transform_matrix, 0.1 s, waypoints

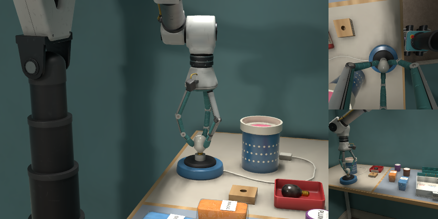R 415 83 84, 0 0 -100, -87 50 0, 29, tips 0 -20 199, 19 11 199, -18 10 199. Base. Camera 823 -1137 505, -37 89 -25, 92 38 -1
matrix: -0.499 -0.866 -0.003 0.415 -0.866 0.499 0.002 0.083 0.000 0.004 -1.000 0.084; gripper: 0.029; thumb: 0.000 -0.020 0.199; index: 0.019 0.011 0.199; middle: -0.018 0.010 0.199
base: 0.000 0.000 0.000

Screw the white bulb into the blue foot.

matrix: -0.968 -0.252 -0.001 0.414 -0.252 0.968 0.005 0.083 0.000 0.005 -1.000 0.084; gripper: 0.014; thumb: 0.000 -0.007 0.195; index: 0.003 0.002 0.193; middle: -0.002 0.000 0.193
base: 0.000 0.001 0.000
